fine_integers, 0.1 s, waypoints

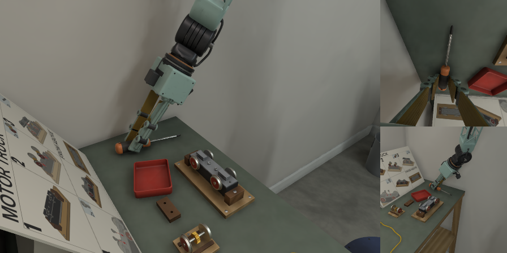R 751 -669 32, 57 -9 -82, 16 99 0, 32. Camera 976 -64 477, -48 -69 -54, -82 57 0
75138,-66875,3194,2025,25242,-638,3221

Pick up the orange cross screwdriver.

74548,-65990,7900,3365,25262,195,0
